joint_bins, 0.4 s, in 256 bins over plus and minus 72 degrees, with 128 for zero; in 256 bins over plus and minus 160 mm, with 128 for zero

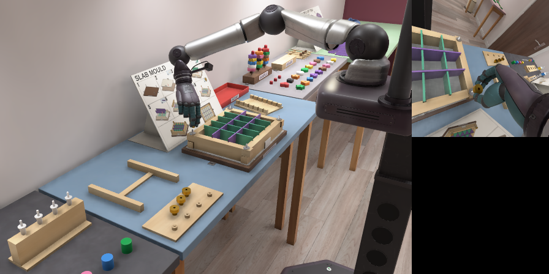R joints 18 86 62 57 -34 82 -114, 571 138 967, 0 0 -100, -75 66 0, 18, tips 15 30 124, 24 63 126, 6 61 125, -10 43 56, -22 42 51. Torso joints 860. Base. Camera -125 1206 1524, 46 -77 -44, -86 -52 1

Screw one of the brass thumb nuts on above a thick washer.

126 131 126 125 127 127 127 7 128 128 128 128 128 128 128 128 128 128 128 128 128 128 128 128 128 128 128
